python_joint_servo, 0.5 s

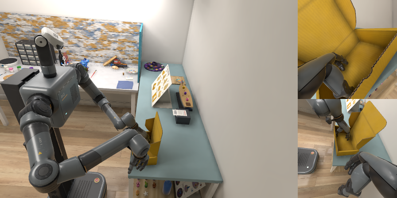R joints 42 65 -43 106 86 -80 -14, 526 -241 1033, -30 -26 -92, 46 81 -38, 46, tips 17 7 124, 26 73 125, 6 65 124, -14 66 121. L joints 18 23 -48 99 2 -70 52, 536 49 881, -5 0 -100, -99 10 5, 69, tips 17 -7 123, 28 -100 123, 6 -86 124, -16 -87 121. Torso joints 774. Base. Camera 576 -792 1838, -1 83 -56, 100 5 7
right.servo_j([0.737, 1.140, -0.744, 1.855, 1.497, -1.402, -0.240])
right.gripper.move(0.046)
right.move_thumb(0.017, 0.007, 0.124)
right.move_index(0.026, 0.073, 0.125)
right.move_middle(0.006, 0.065, 0.124)
right.move_ring(-0.014, 0.066, 0.121)
left.servo_j([0.310, 0.393, -0.843, 1.735, 0.037, -1.230, 0.904])
left.gripper.move(0.069)
left.move_thumb(0.017, -0.007, 0.123)
left.move_index(0.028, -0.100, 0.123)
left.move_middle(0.006, -0.086, 0.124)
left.move_ring(-0.016, -0.087, 0.121)
torso.move(0.774)
base.move(0.000, 0.000, 0.000)

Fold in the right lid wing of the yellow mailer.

right.servo_j([0.735, 1.141, -0.745, 1.856, 1.497, -1.400, -0.242])
right.gripper.move(0.032)
right.move_thumb(0.017, 0.020, 0.124)
right.move_index(0.026, 0.067, 0.125)
right.move_middle(0.006, 0.066, 0.124)
right.move_ring(-0.015, 0.066, 0.121)
left.servo_j([0.248, 0.424, -0.750, 1.733, -0.047, -1.238, 1.015])
left.gripper.move(0.063)
left.move_index(0.027, -0.087, 0.125)
left.move_middle(0.006, -0.087, 0.124)
base.move(0.000, 0.000, 0.001)
